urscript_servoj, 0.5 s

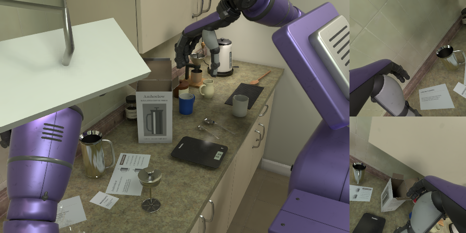R joints 117 45 -74 110 83 -96 64, 707 -250 375, 0 5 -100, 100 1 0, 134, tips 26 3 218, 37 161 219, 7 164 219, -22 164 213, -49 173 184. L joints 85 47 -47 103 59 -103 32, 813 428 268, 1 14 -99, -100 9 0, 137, tips 27 1 220, 42 -161 219, 11 -164 219, -17 -70 115, -38 -68 104. Torso joints 402. Camera 31 824 875, 51 -70 -50, -80 -59 1
servoj([2.0427, 0.7859, -1.2935, 1.9237, 1.4455, -1.6795, 1.1255]) # right
rq_move(52) # right
set_thumb([0.026, 0.003, 0.218]) # right
set_index([0.037, 0.161, 0.219]) # right
set_middle([0.007, 0.164, 0.219]) # right
set_ring([-0.022, 0.164, 0.213]) # right
set_little([-0.049, 0.173, 0.184]) # right
servoj([1.4919, 0.8240, -0.8188, 1.7978, 1.0296, -1.7937, 0.5565]) # left
rq_move(47) # left
set_thumb([0.027, 0.001, 0.220]) # left
set_index([0.042, -0.161, 0.219]) # left
set_middle([0.011, -0.164, 0.219]) # left
set_ring([-0.017, -0.070, 0.115]) # left
set_little([-0.038, -0.068, 0.104]) # left
set_torso([0.402])

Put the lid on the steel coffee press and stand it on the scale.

servoj([1.9732, 0.8892, -1.2303, 1.9833, 1.4963, -1.5668, 1.1571]) # right
rq_move(117) # right
set_thumb([0.026, 0.025, 0.218]) # right
set_index([0.037, 0.137, 0.219]) # right
set_middle([0.007, 0.140, 0.219]) # right
set_ring([-0.022, 0.141, 0.213]) # right
set_little([-0.049, 0.164, 0.188]) # right
servoj([1.4710, 0.8066, -0.9493, 1.9088, 0.8736, -1.7289, 0.3579]) # left
rq_move(99) # left
set_thumb([0.027, -0.013, 0.218]) # left
set_index([0.042, -0.136, 0.219]) # left
set_middle([0.011, -0.140, 0.219]) # left
set_ring([-0.017, -0.070, 0.116]) # left
set_little([-0.037, -0.069, 0.104]) # left
